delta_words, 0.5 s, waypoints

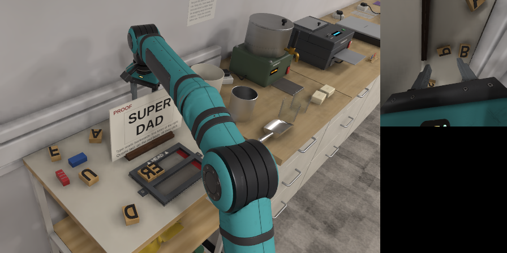R -89 630 939, 2 100 6, -93 -1 36, 63. Camera 759, 7 61 79, 99 -11 0

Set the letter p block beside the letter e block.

R left 2 down 103 away 7 ccw 2
